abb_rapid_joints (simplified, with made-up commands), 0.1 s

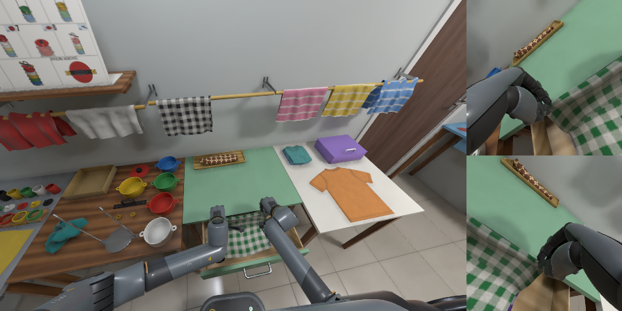R joints -12 13 -22 92 -8 -36 24, 486 -201 830, 10 2 -100, 99 8 10, 0, tips 17 44 121, 24 55 123, 6 53 122, -14 43 56. L joints 20 24 -75 83 -20 -63 96, 468 18 827, 9 0 -100, -99 -9 -9, 0, tips 17 -43 122, 24 -55 124, 6 -53 123, -14 -43 56. Torso joints 843. Base. Head -6 45. Camera 132 -8 1601, 71 -7 -70, -10 -100 0
T_ROB_R: MoveAbsJ [-11.9,13.1,-22.1,92.5,-7.6,-36.1,24.2], v10, fine, tool0;
T_ROB_R: g_MoveTo 0.0;
T_ROB_R: Set_thumb [17.0,44.1,121.0];
T_ROB_R: Set_index [24.2,54.7,123.0];
T_ROB_R: Set_middle [5.6,52.7,122.5];
T_ROB_R: Set_ring [-13.5,42.7,56.4];
T_ROB_L: MoveAbsJ [20.0,23.8,-75.4,83.4,-19.8,-62.8,96.2], v10, fine, tool0;
T_ROB_L: g_MoveTo 0.0;
T_ROB_L: Set_thumb [16.8,-42.5,121.5];
T_ROB_L: Set_index [24.2,-55.2,123.9];
T_ROB_L: Set_middle [5.6,-52.8,122.6];
T_ROB_L: Set_ring [-13.5,-42.5,56.3];
Set_torso [842.9];
Set_base [0.0,0.0,0.0];
Set_head [-5.6,44.8];

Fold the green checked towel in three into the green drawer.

T_ROB_R: MoveAbsJ [-12.9,12.6,-22.0,91.0,-8.6,-33.8,24.3], v100, fine, tool0;
T_ROB_R: Set_thumb [19.4,61.6,112.8];
T_ROB_R: Set_index [23.3,45.4,119.1];
T_ROB_R: Set_middle [5.6,44.8,118.5];
T_ROB_R: Set_ring [-13.4,42.3,56.9];
T_ROB_L: MoveAbsJ [19.1,23.1,-76.0,81.6,-21.4,-61.7,97.7], v100, fine, tool0;
T_ROB_L: Set_thumb [19.8,-61.7,112.9];
T_ROB_L: Set_index [23.3,-43.7,119.2];
T_ROB_L: Set_middle [5.6,-46.0,119.3];
T_ROB_L: Set_ring [-13.4,-42.3,56.7];
